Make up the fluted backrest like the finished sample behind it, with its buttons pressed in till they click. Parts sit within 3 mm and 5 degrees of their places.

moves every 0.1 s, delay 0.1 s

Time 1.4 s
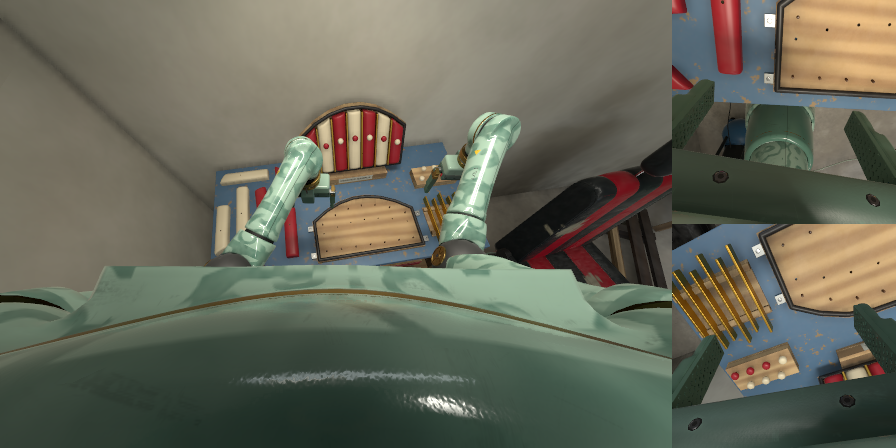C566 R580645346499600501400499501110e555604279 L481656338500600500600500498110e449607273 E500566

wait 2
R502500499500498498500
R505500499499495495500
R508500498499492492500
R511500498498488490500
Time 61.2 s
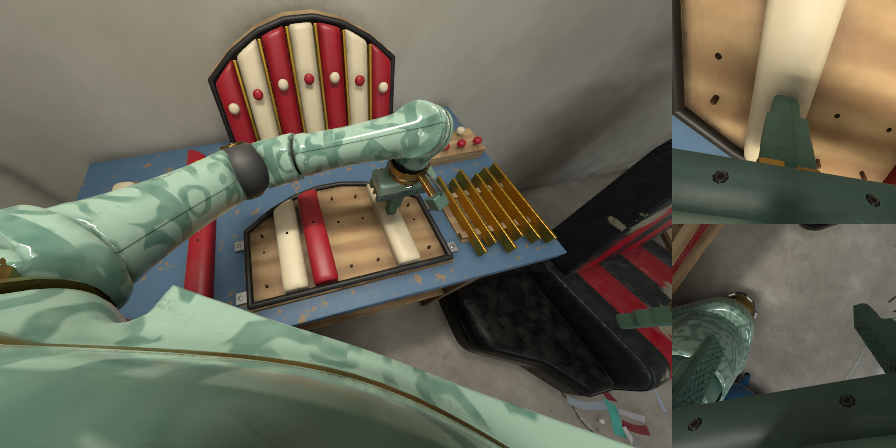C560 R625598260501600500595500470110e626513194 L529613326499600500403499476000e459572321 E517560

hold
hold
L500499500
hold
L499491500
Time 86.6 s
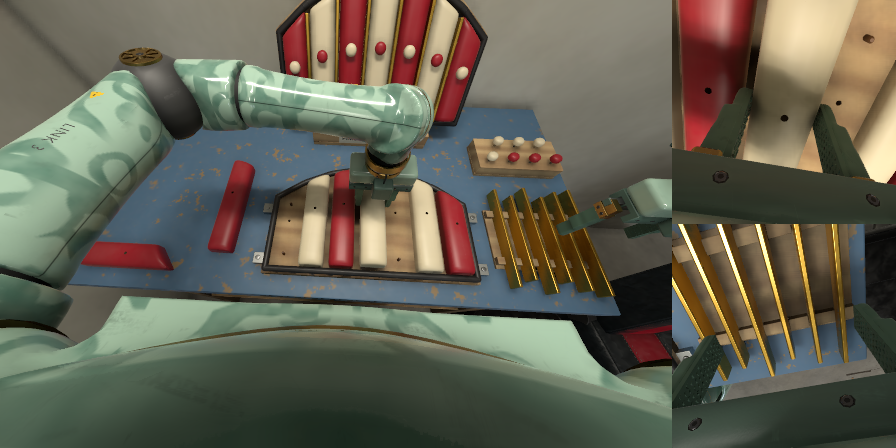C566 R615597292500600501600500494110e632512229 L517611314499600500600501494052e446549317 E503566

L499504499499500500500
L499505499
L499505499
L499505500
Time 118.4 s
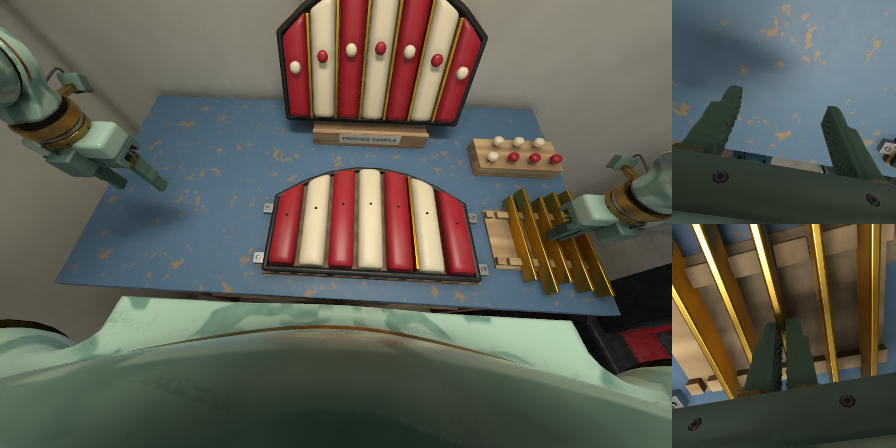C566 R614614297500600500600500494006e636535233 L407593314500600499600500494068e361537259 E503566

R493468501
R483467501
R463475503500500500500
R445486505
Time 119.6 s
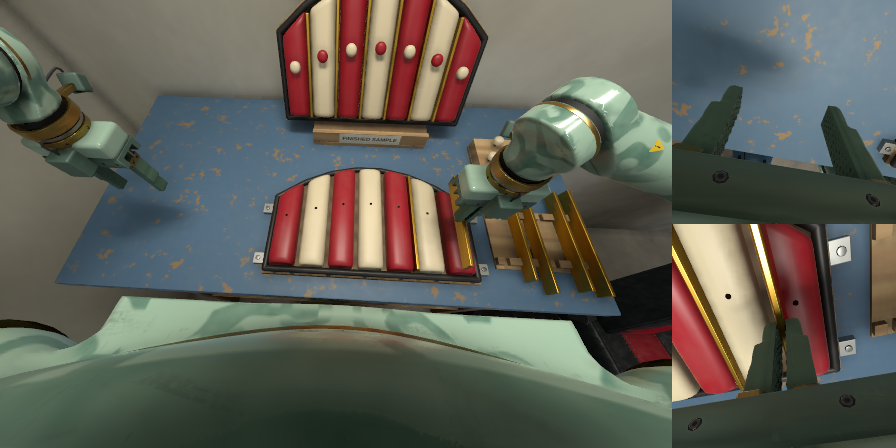C566 R560601302501600500600499494006e625553271 L407593313500600499600500494068e361537259 E503566

R496513500
R500505499
hold
hold
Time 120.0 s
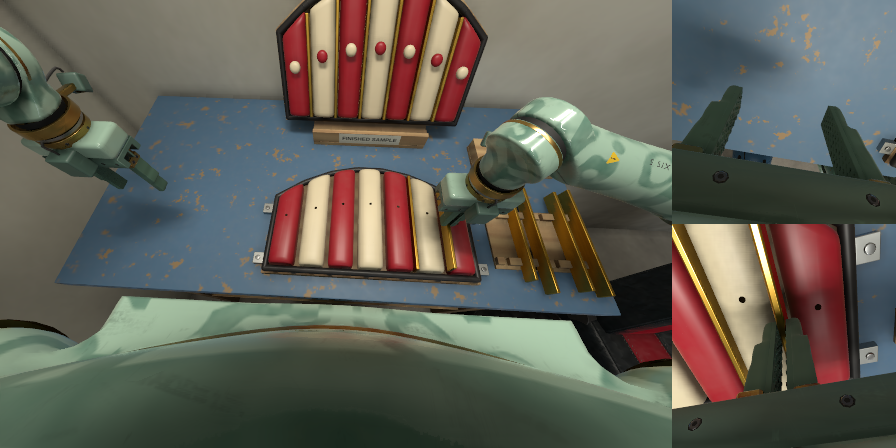C566 R555606302500600500600500494006e621557274 L407593313500600499600500494068e361537259 E503566

hold
R501502500
R500504500
R500505500
R500505500
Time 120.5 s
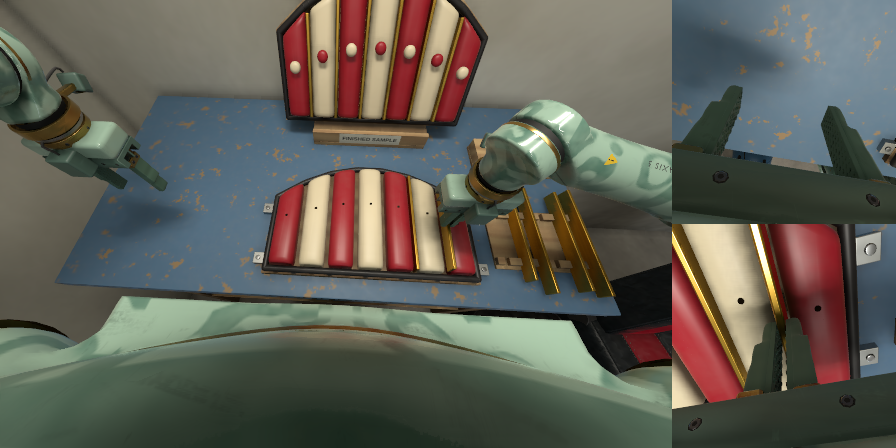C566 R555607302500600500600500494006e622558274 L407593313500600499600500494068e361537259 E503566

R500505500
R500504499
R500504499
R500504499
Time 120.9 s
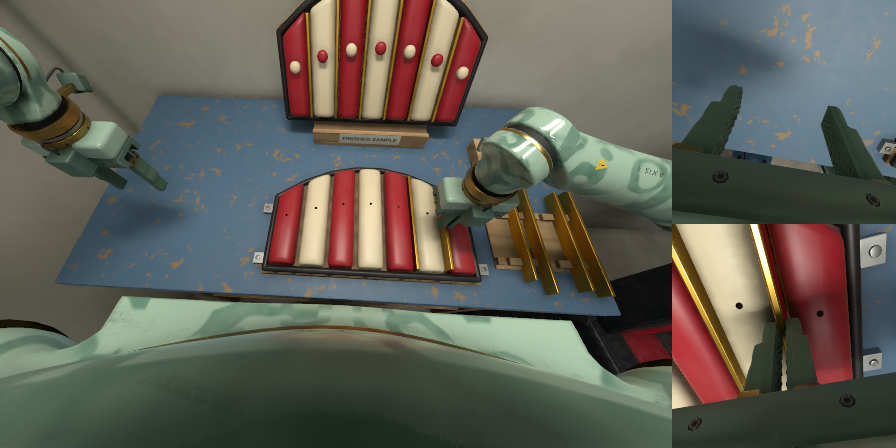C566 R555609302500600500600500494006e621559273 L407593313500600499600500494068e361537259 E503566

R500503500
hold
R500500500500500500510
R500500499500500500506
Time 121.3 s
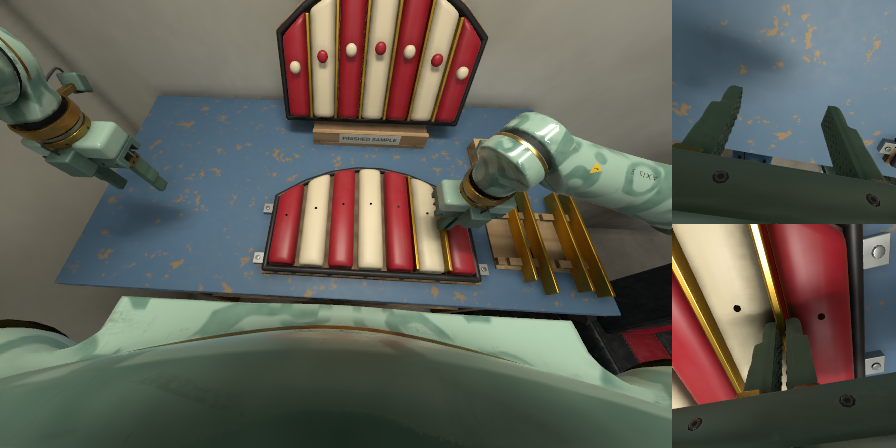C566 R555611302500600500600500494006e621559273 L407593313500600499600500494068e361537259 E503566

hold
hold
hold
hold
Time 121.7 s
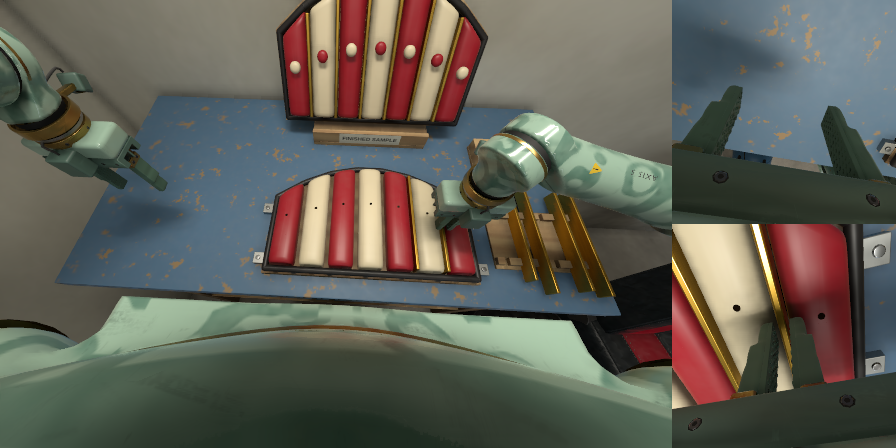C566 R555611302500600500600500494012e621559273 L407593313500600499600500494068e361537259 E503566

hold
R500488500
R504477500500500500510
R520473499
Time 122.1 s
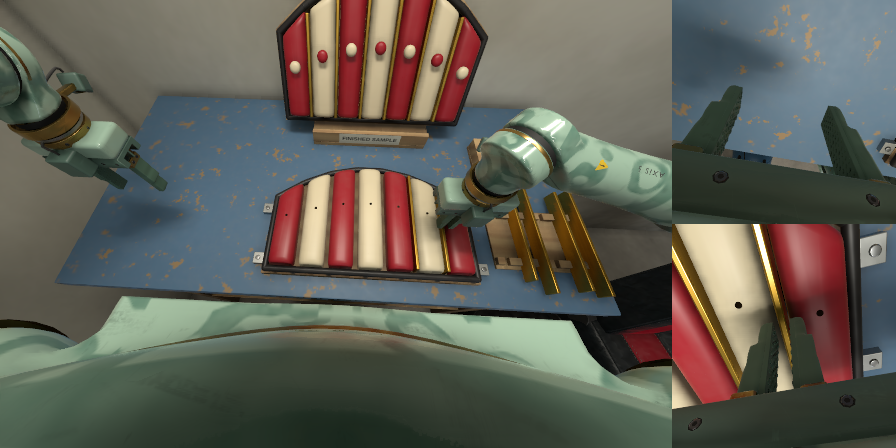C566 R555608302500600500600500494012e621559273 L407593313500600499600500494068e361537259 E503566

R538475497
R553483495
R561493495
R564498495
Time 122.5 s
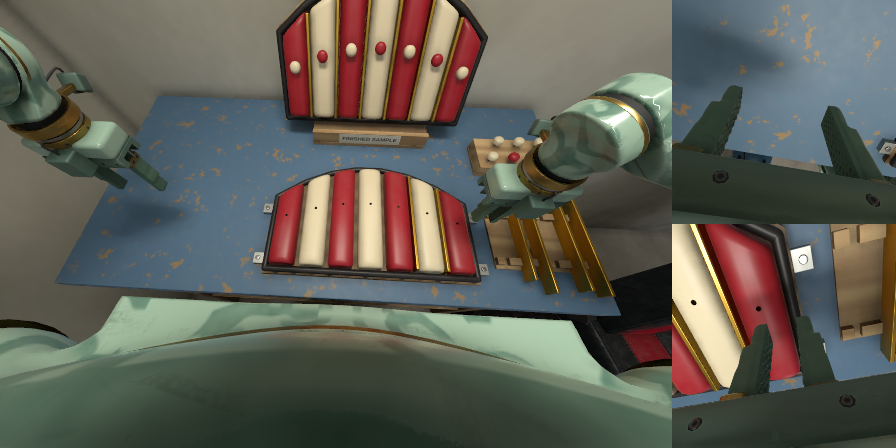C566 R569600301500600500600500494022e630549262 L407593314500600499600500494068e361537259 E503566

R564499495500499500500
R564499494
R564500494
R564501494500500499500
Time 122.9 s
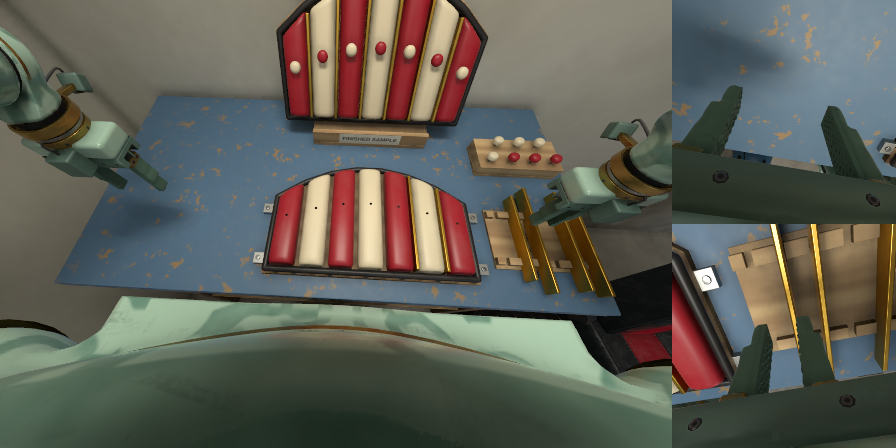C566 R596599299499600500600501495022e636538239 L407593314500600499600500494068e361537259 E503566

R562502495
R558509495
R550517495
R533522497
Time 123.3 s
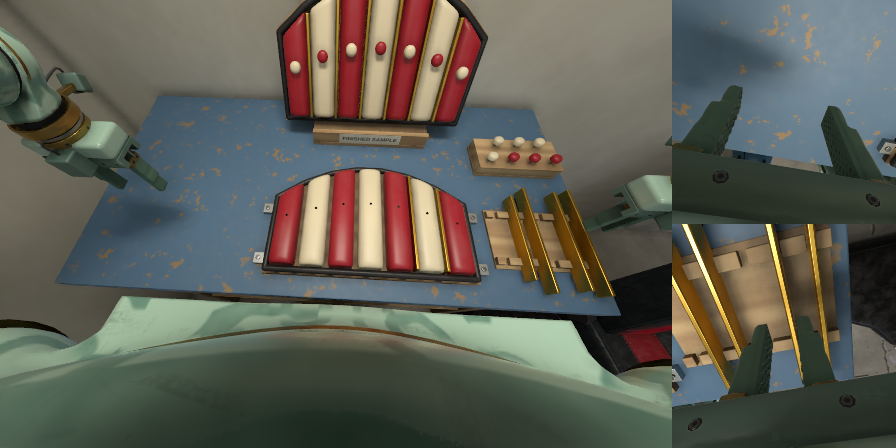C566 R622601297499600500600501495022e636530227 L407593314500600499600500494068e361537259 E503566

R514522499500499499500
R503514500
hold
R499500499
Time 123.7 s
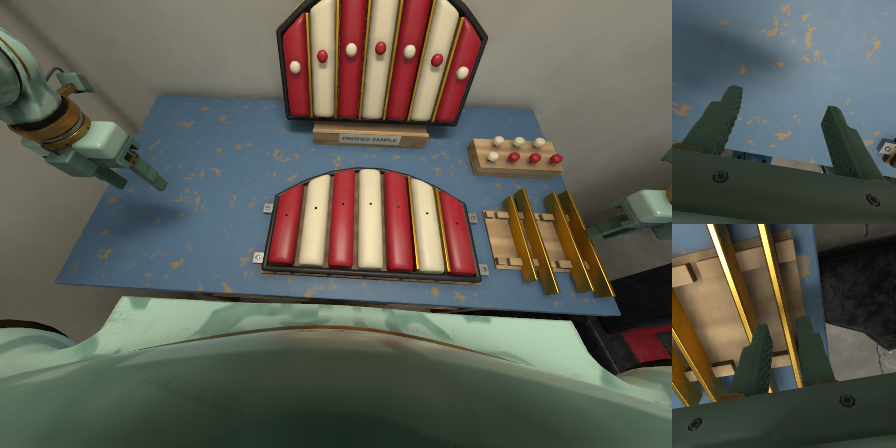C566 R631609296500600500600500496022e636531227 L407593313500600499600500494068e361537259 E503566

hold
R500501500
R500505500500501500500
R500510499500502500500
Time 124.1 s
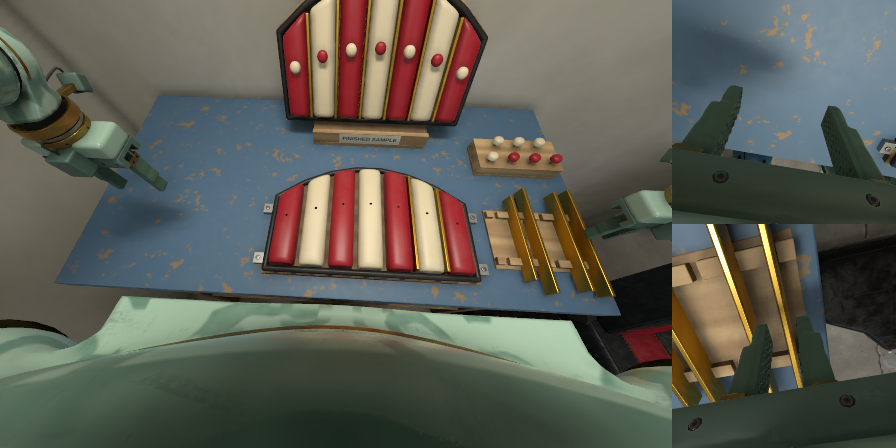C566 R631610296500600500600500496022e636531228 L407593314500600499600500494068e361537259 E503566

R500512499
R500510499501501500500
R500506500
hold
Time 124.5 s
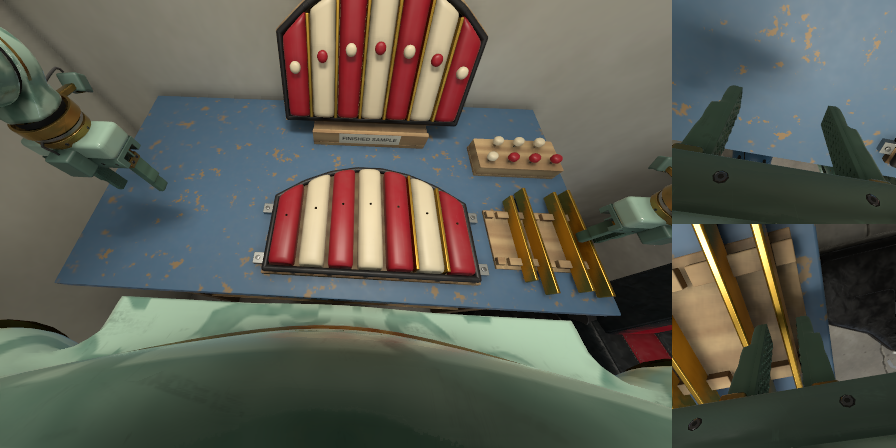C566 R631614296500600500600500494022e636532228 L407593313500600499600500494068e361537259 E503566

hold
R500499499500500500496
hold
hold
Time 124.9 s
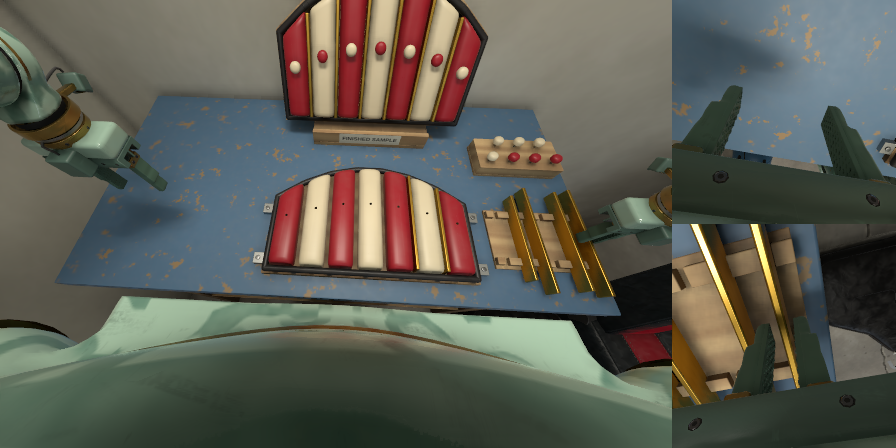C566 R631614296500600501600500494018e636532228 L407593313500600499600500494068e361537259 E503566

R499500500
R499500500500500500482
R500500500
hold
hold
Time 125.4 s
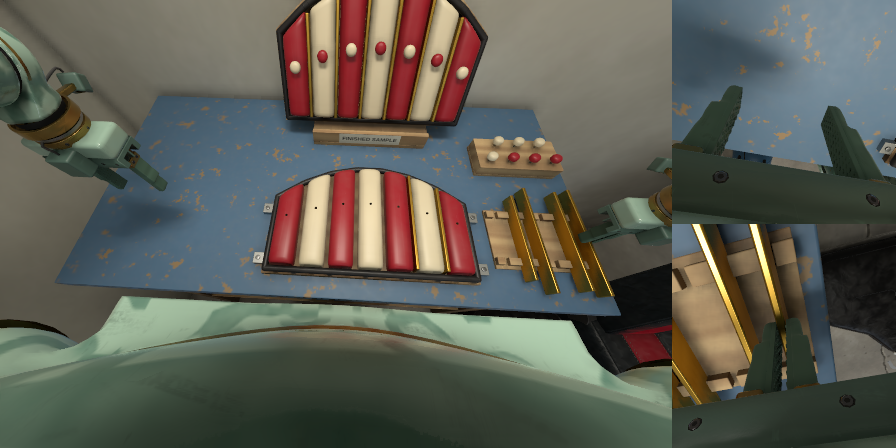C566 R631614296500600501600500494006e636532228 L407593313500600499600500494068e361537259 E503566

hold
hold
R500489500
R499477500
R496468500e499496492
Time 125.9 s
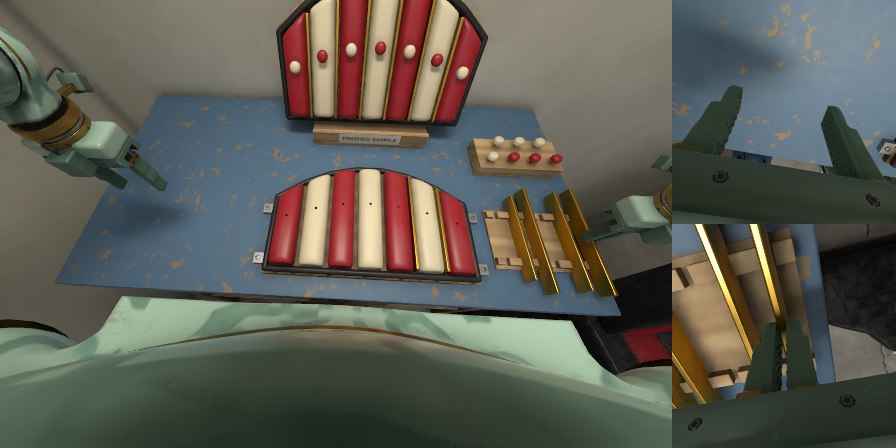C566 R631612296500600501600500494006e636531228 L407593313500600499600500494068e361537259 E503566

R489465501
R470470504
R452479506
R441489508
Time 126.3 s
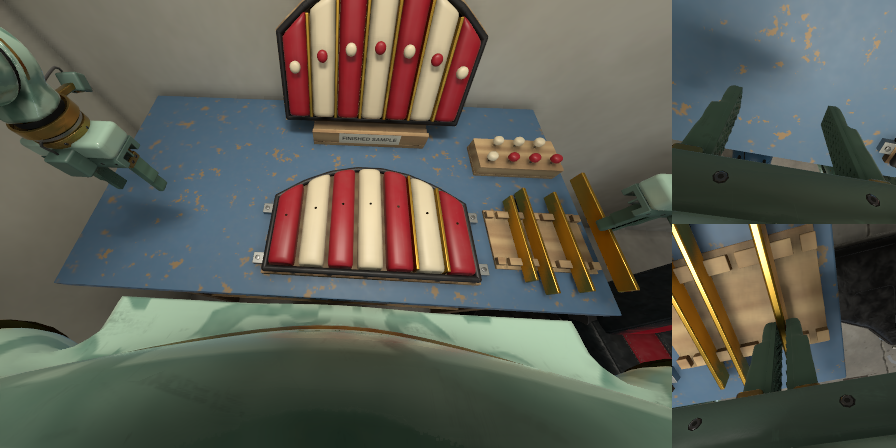C566 R622598297500600501600500494006e636530226 L407592313500600499600500494068e361537259 E503566

R437496508
R436500508
R437500508
R436500508e492526550
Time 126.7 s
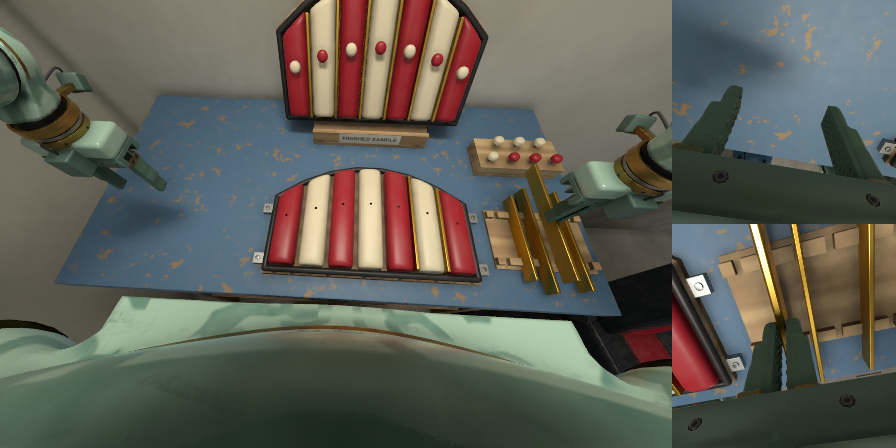C566 R596597300501600501600499494006e636537237 L407592313500600499600500494068e361537259 E503566

R437499508
R437499508
R437500507499500501500
R437500507
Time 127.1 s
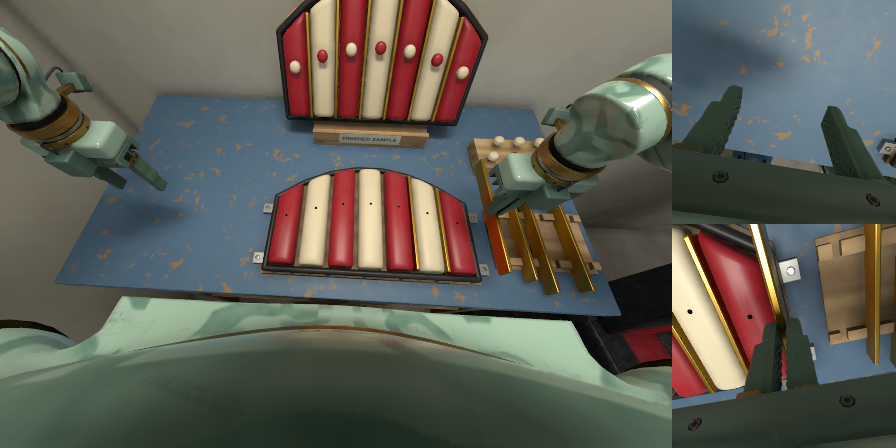C566 R569597304501600501600499494006e631548260 L407592313500600499600500494068e361537259 E503566

R437500508
R436500508
R437501507e450507549
R442507506e452505539
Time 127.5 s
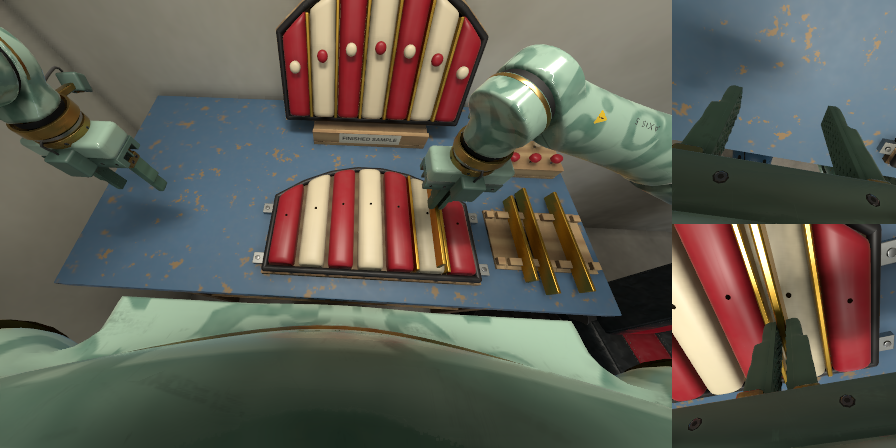C566 R542597307501600500600499494006e613555285 L407592313500600499600500494068e361537259 E503566

R449514506e457505529
R468520504e474505515
R487521501e491507503
R499514499
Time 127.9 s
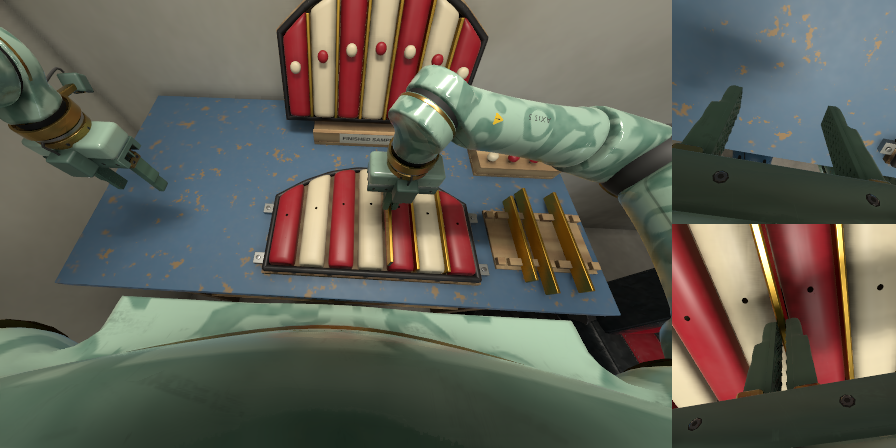C566 R525604310501600500600499494006e596557299 L407593313500600499600500494068e361537259 E503566

R501505499
hold
hold
R501501500
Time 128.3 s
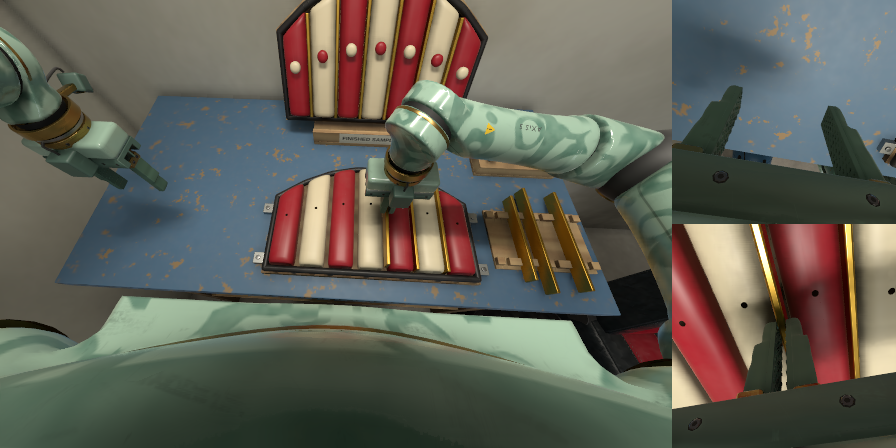C566 R525606310500600500600500494006e596559298 L407593314500600499600500494068e361537259 E503566

R501503500
R500505500
R500505500500499500500
R500505499
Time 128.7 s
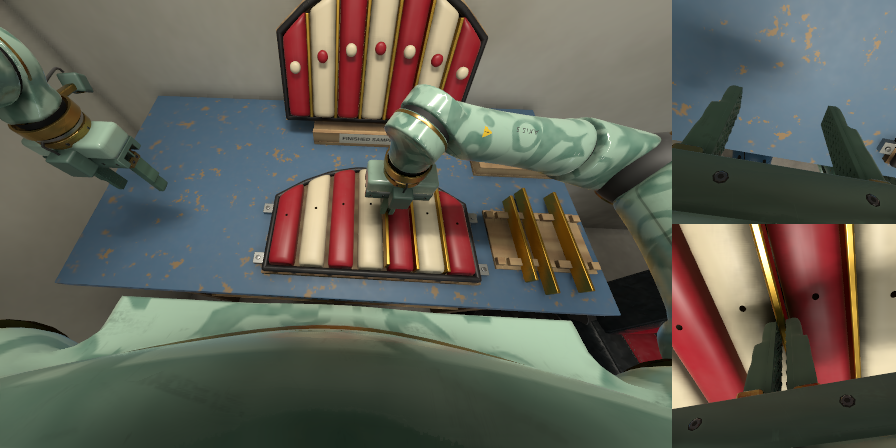C566 R525608310500600500600500494006e596560298 L407593314500600499600500494068e361537259 E503566

R500504499
R500504500
R500504500
R500504500
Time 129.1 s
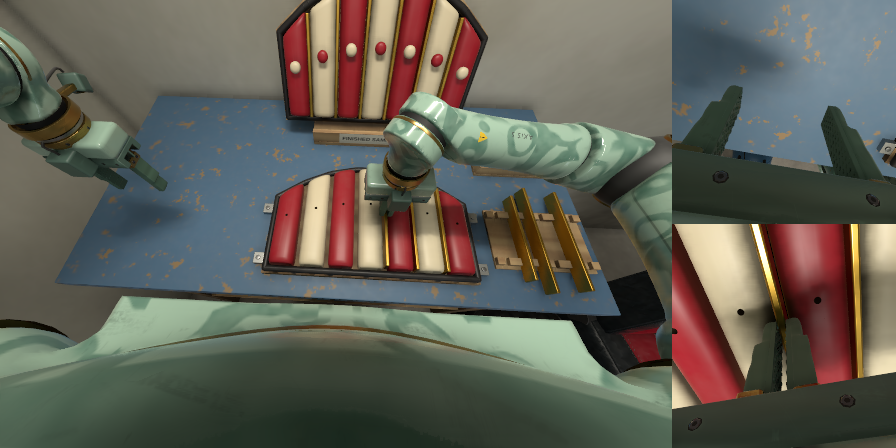C566 R525610310500600500600500495006e596561297 L407593314500600499600500494068e361537259 E503566

R501503499
hold
R500500500500500500510
R500500500500500500506
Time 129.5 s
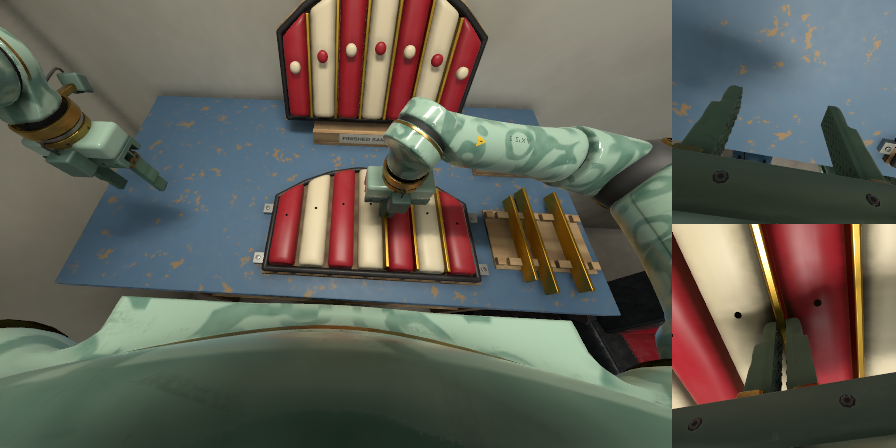C566 R525611310500600500600500495006e596562297 L407593314500600499600500494068e361537259 E503566

hold
hold
hold
hold
R500490500
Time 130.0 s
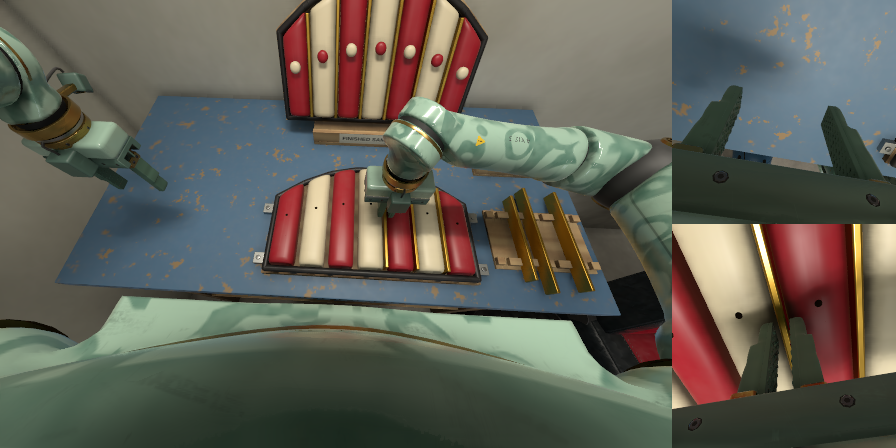C566 R525611310500600500600500495012e596562297 L407593314500600499600500494068e361537259 E503566

R503479499
R516473497
R531474495500500500510
R546482493
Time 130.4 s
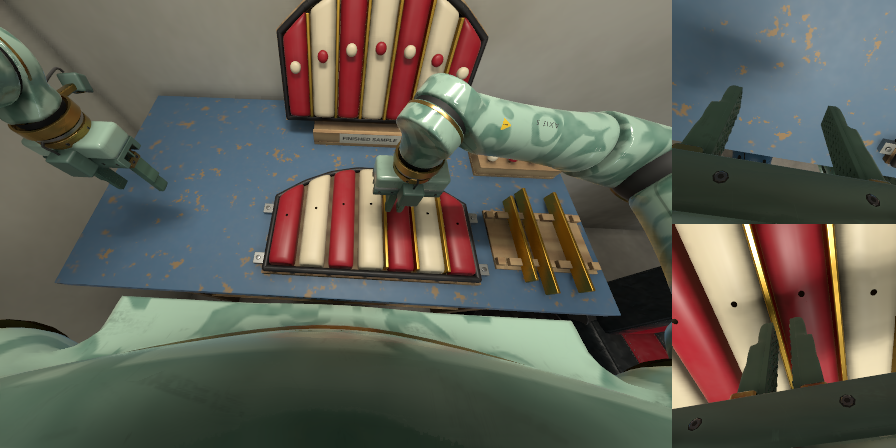C566 R530603309500600500600500495012e599557297 L407593314500600499600500494068e361537259 E503566

R555491492
R559497491
R559499491
R560500491
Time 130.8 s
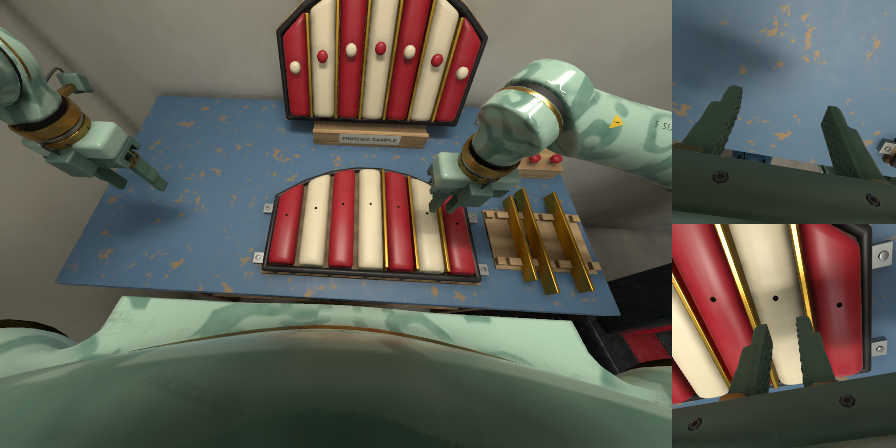C566 R552599306500600500600501495022e618551282 L407593314500600499600500494068e361537259 E503566

R559500491
R559500491
R559500491
R559501491500501499500
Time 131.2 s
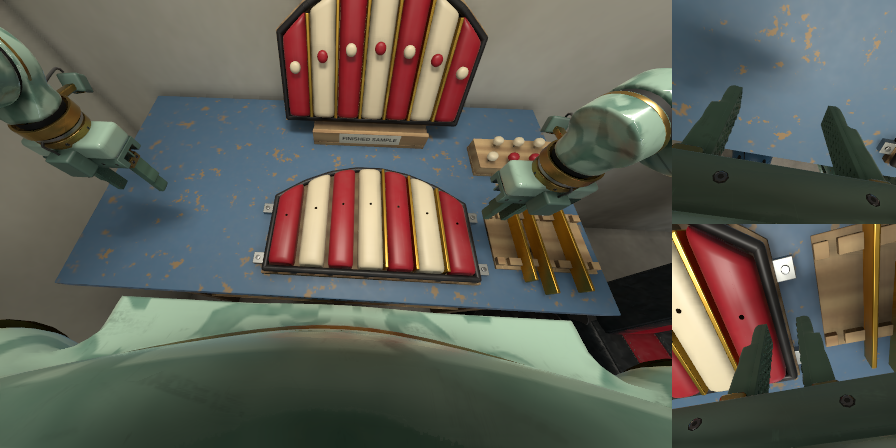C566 R578599302499600500600501495022e632544258 L407593314500600499600500494068e361537259 E503566

R558503491
R553510492
R545518493
R528522495
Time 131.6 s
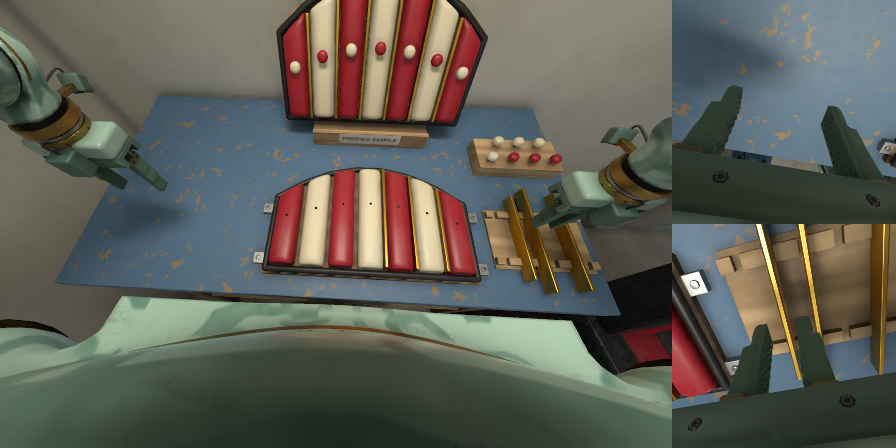C566 R601603299500600500600501494022e636537238 L407593314500600499600500494068e361537259 E503566

R512520498
R503512500
hold
hold
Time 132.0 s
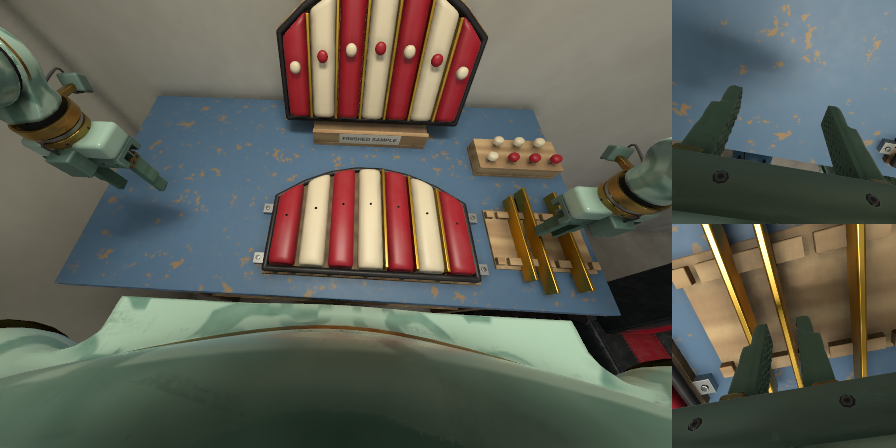C566 R606609298500600500600500494022e636536234 L407593314500600499600500494068e361537259 E503566

hold
hold
R499505500
R499510499
R499512499
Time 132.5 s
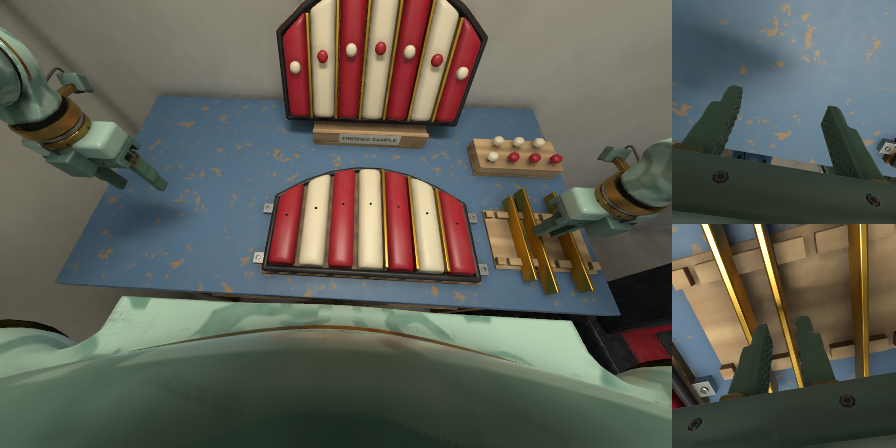C566 R606610298500600500600500494022e636536235 L407593314500600499600500494068e361537259 E503566

R500510499500499500500
R500506499
hold
R500500500
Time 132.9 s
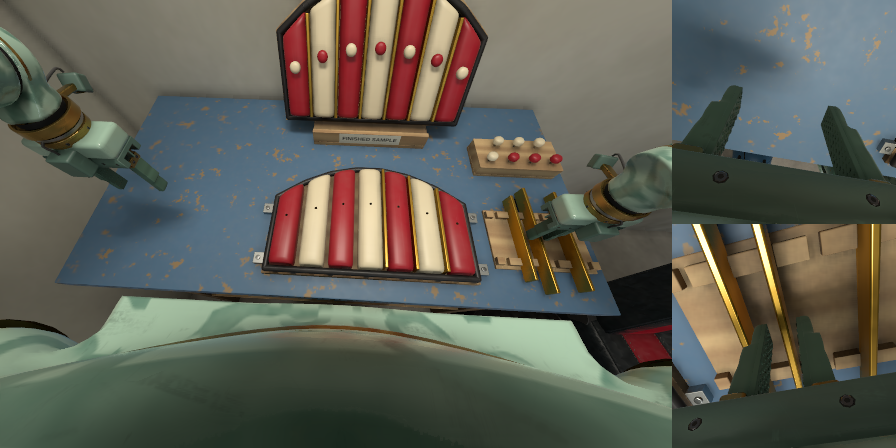C566 R606614298500600500600500495022e636537235 L407593314500600499600500494068e361537259 E503566

R500499500501500500496
hold
hold
hold
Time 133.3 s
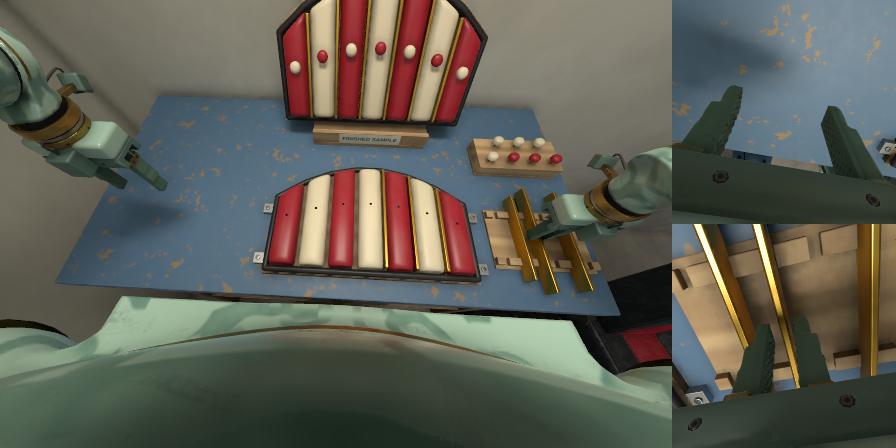C566 R606614298500600501600500495018e636537235 L407593314500600499600500494068e361537259 E503566

R500500500500500500482
hold
hold
hold
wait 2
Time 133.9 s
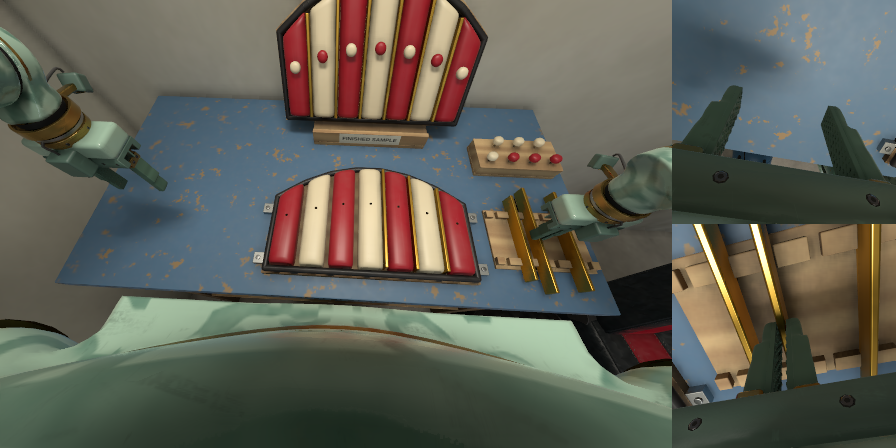C566 R606614298500600501600500495006e636537235 L407593314500600499600500494068e361537259 E503566

R500489500
R500477500
R495467500
R487464501
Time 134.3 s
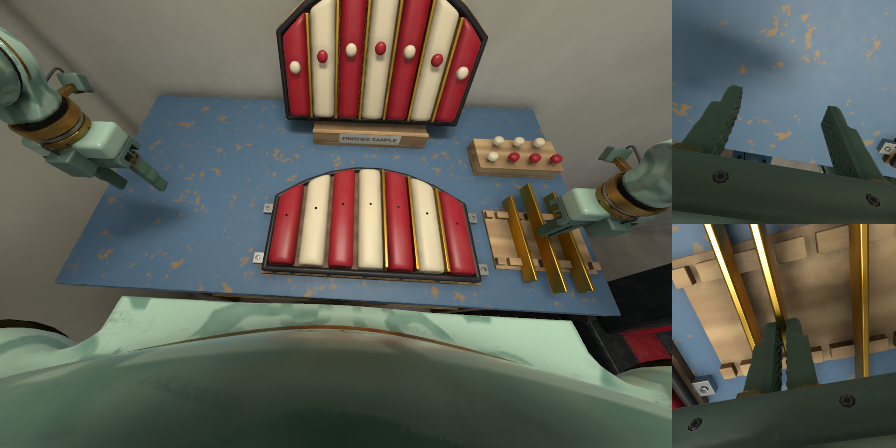C566 R606610298500600501600500495006e636536234 L407593313500600499600500494068e361537259 E503566

R468470504
R449481507
R438491509
R435497509499500501500e488520558
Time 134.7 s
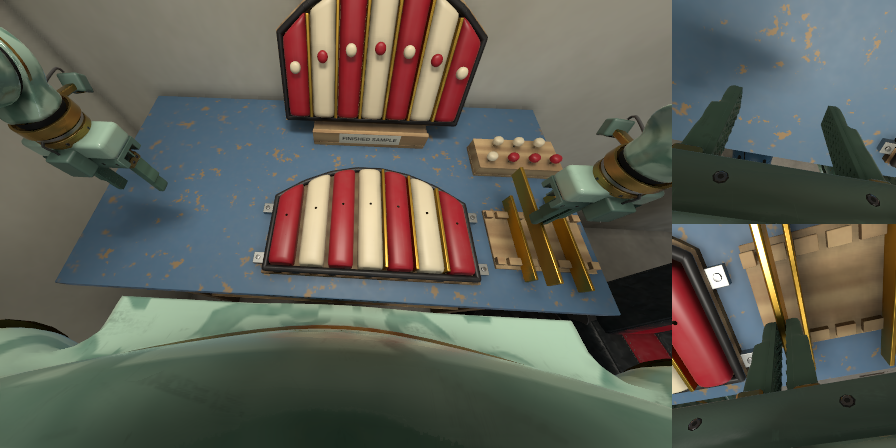C566 R593598299500600501600500495006e636538241 L407593314500600499600500494068e361537259 E503566

R435499508
R436499508
R435500508
R435500509
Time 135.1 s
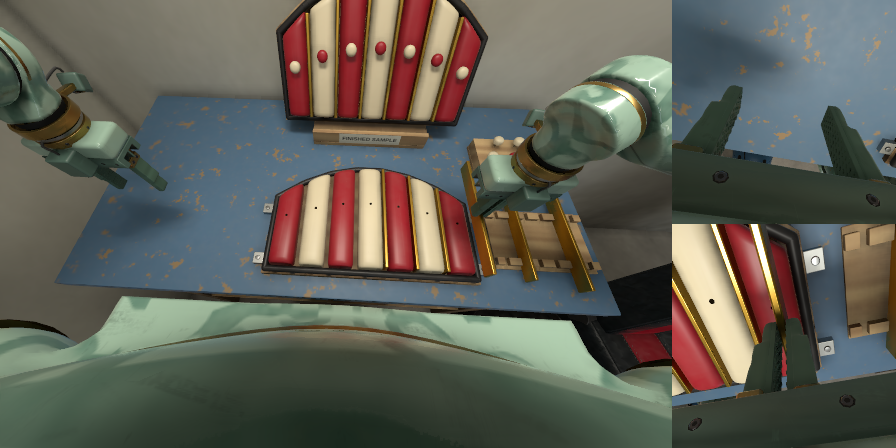C566 R562597303500600500600500495006e628547267 L407593313500600499600500494068e361537259 E503566

R435500508
R435499508
R436500508
R436502508
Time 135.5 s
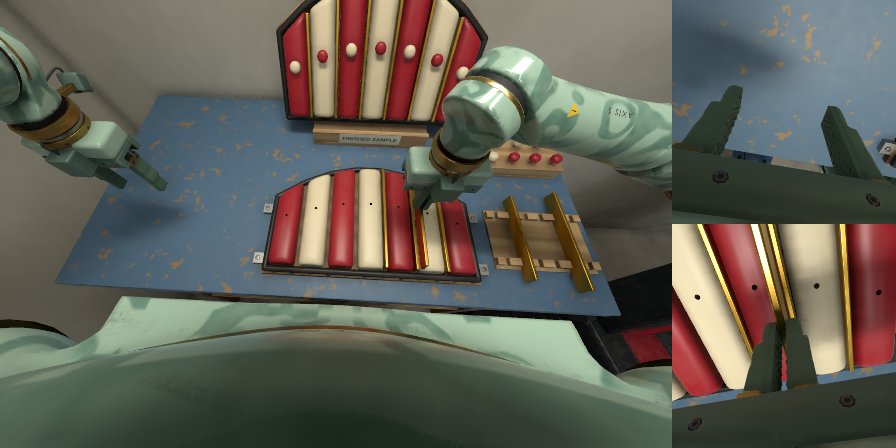C566 R535597307501600500600500495006e608553291 L407593313500600499600500494068e361537259 E503566

R439507507
R447514506
R467520504e470507510
R486522502e489507502
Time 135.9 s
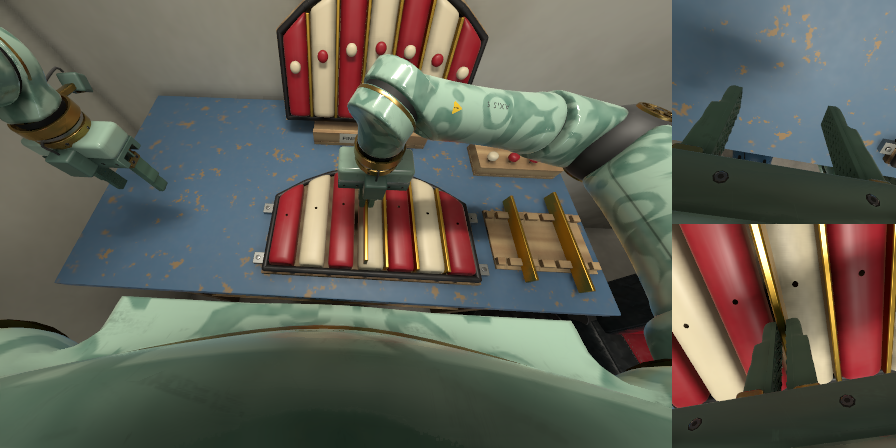C566 R511601310501600500600499495006e585556305 L407593313500600499600500494068e361537259 E503566

R498514501
hold
R501500499500501500500
hold
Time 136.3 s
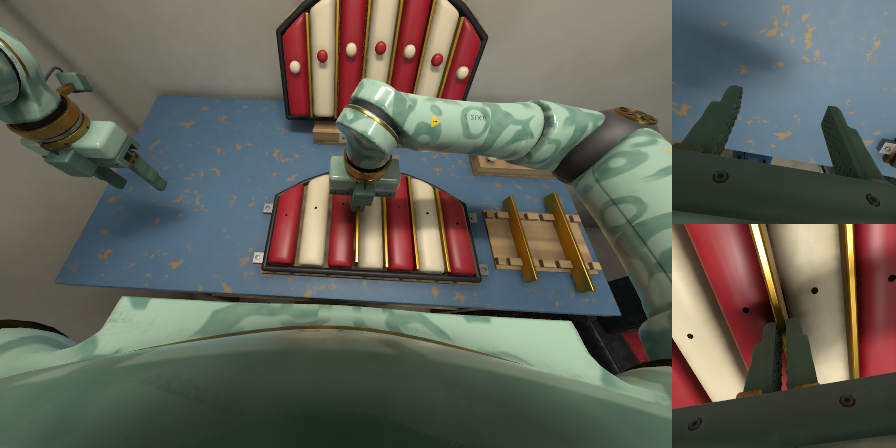C566 R510606311500600500600500495006e582558305 L407592313500600499600500494068e361537259 E503566

hold
R500500500
R500502500500499500500
R500504500
R501505499
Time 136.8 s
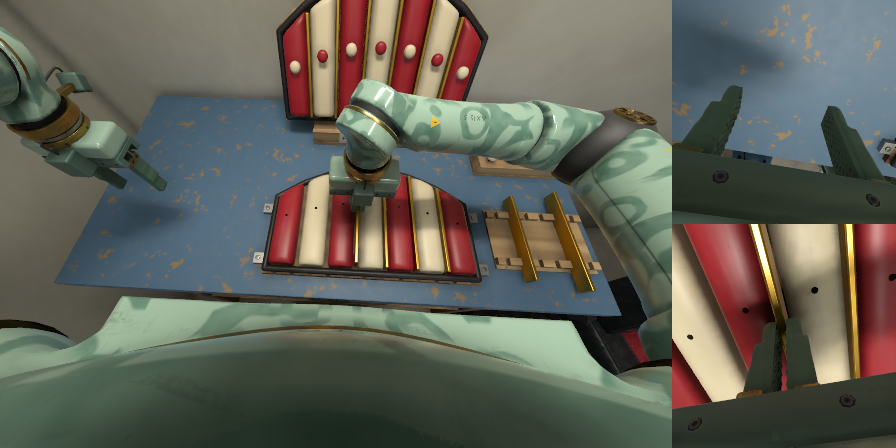C566 R510606311500600500600500494006e582558305 L407592313500600499600500494068e361537259 E503566

R501505499
R500505500
R500504500
R500504500
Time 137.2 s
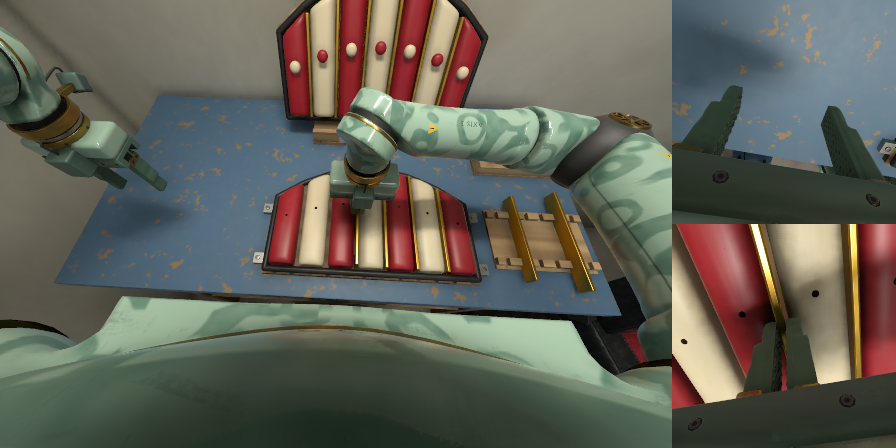C566 R510609310500600500600500495006e582559305 L407592313500600499600500494068e361537259 E503566

R500504500
R500504499e500499500
R500502499e500497501
R500500500500500500510
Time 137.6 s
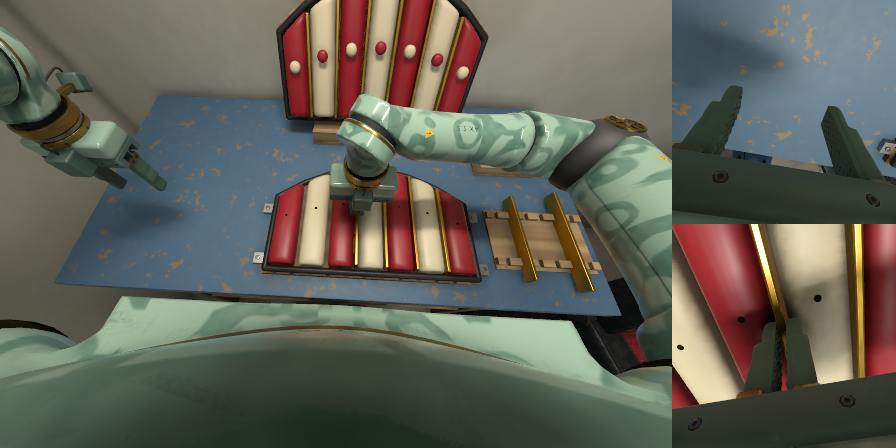C566 R510611311500600500600500495006e582560304 L407592313500600499600500494068e361537259 E503566

R500499500500500500506
hold
R500501499
hold
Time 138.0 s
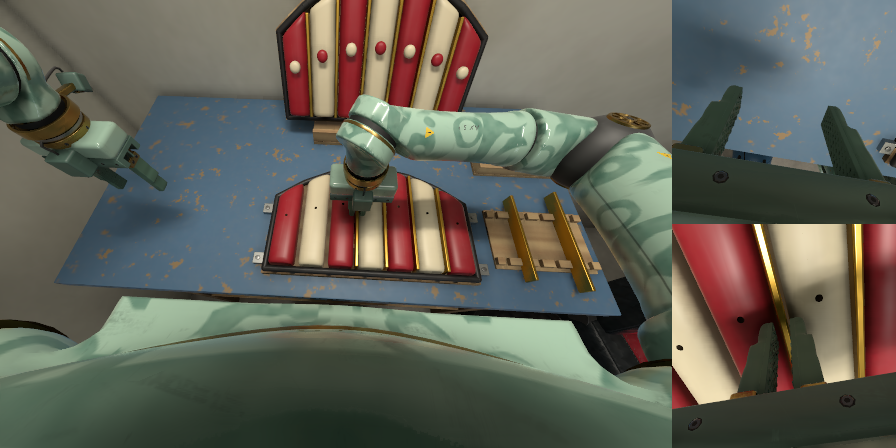C566 R510611311500600500600500495012e582559305 L407592313500600499600500494068e361537259 E503566

hold
hold
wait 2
R500489500
R503478499500500500510
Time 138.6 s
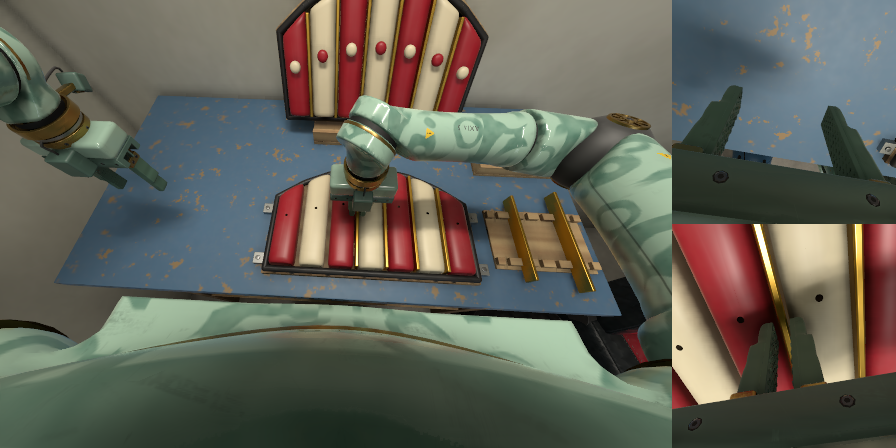C566 R510611311500600500600500495012e582559304 L407592313500600499600500494068e361537259 E503566

R518473498
R536474496
R551483494
R559492493
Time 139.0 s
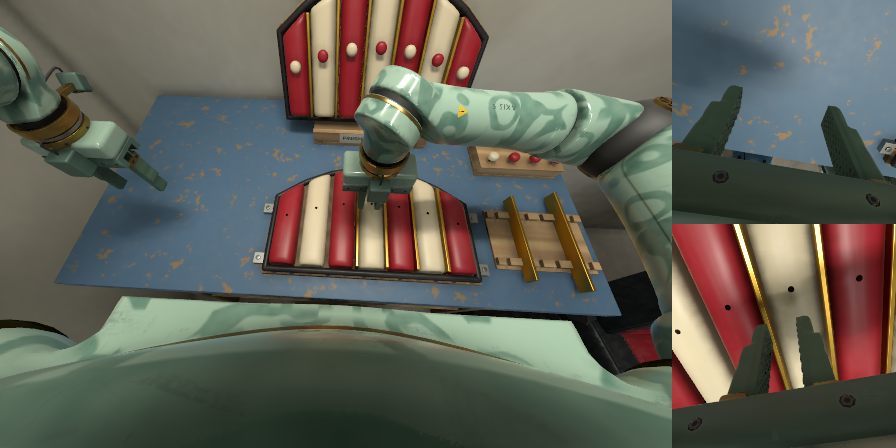C566 R515602310500600501600500495022e590553303 L407593313500600499600500494068e361537258 E503566

R563498492
R563499492
R563500492499501499500
R563500492
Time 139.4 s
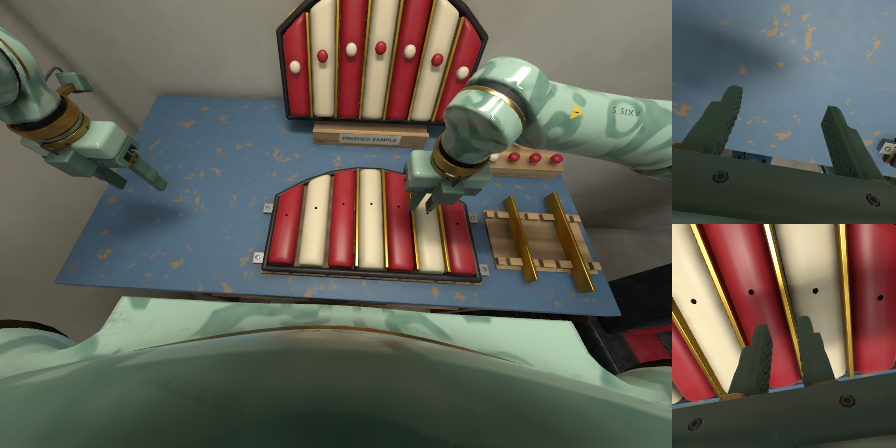C566 R539599307499600501600501495022e613549288 L407592313500600499600500494068e361537258 E503566

R564500492
R564500492
R563500492
R562499492
